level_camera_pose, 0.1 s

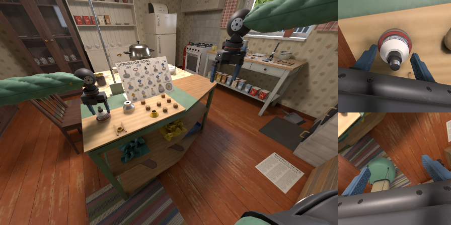R 265 209 536, 0 100 0, 97 0 23, 110. L -409 415 537, 0 100 0, 97 0 23, 72. Camera 1263, 0 62 79, 100 0 0
R566552384500600500597500523110 L398604384500600500597500523072

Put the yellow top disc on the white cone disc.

L398603384
